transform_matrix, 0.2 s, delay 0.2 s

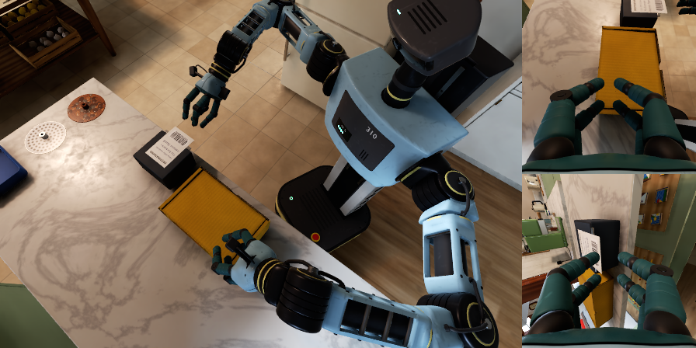R 488 -272 990, 75 33 -57, -53 -23 -82, 24, tips 19 -20 131, 19 20 131, -19 20 131, -19 -20 131. L 562 118 1049, 30 -64 -71, -90 -43 0, 12, tips 18 14 131, 19 -14 131, -19 -14 131, -19 14 131. Base. Camera 562 226 1616, -23 -37 -90, -88 48 3
right matrix: 0.400 -0.526 0.751 0.488 -0.916 -0.228 0.329 -0.272 -0.001 -0.819 -0.573 0.990; gripper: 0.024; thumb: 0.019 -0.020 0.131; index: 0.019 0.020 0.131; middle: -0.019 0.020 0.131; ring: -0.019 -0.020 0.131
left matrix: 0.302 -0.905 0.299 0.562 -0.641 -0.425 -0.639 0.118 0.706 0.002 -0.708 1.049; gripper: 0.012; thumb: 0.018 0.014 0.131; index: 0.019 -0.014 0.131; middle: -0.019 -0.014 0.131; ring: -0.019 0.014 0.131
base: 0.000 0.000 0.000

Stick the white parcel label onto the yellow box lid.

right matrix: 0.400 -0.526 0.751 0.520 -0.916 -0.228 0.329 -0.258 -0.002 -0.819 -0.573 0.982; gripper: 0.014; thumb: 0.019 -0.015 0.129; index: 0.019 0.012 0.128; middle: -0.019 0.011 0.128; ring: -0.019 -0.011 0.128
left matrix: 0.303 -0.905 0.300 0.562 -0.640 -0.426 -0.639 0.118 0.706 0.002 -0.708 1.049; index: 0.019 -0.015 0.131
